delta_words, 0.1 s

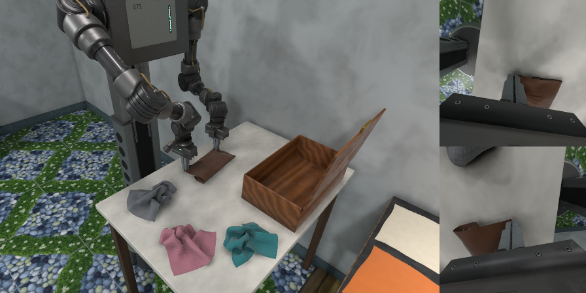R -123 801 987, 3 100 -2, -80 4 60, 2. L 13 801 1152, 0 100 0, 80 0 -60, 1. Base. Camera 822, 2 57 82, 100 -4 0

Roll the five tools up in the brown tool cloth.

R right 0 open 14 L right 0 tipaway 0 open 14 B500500500
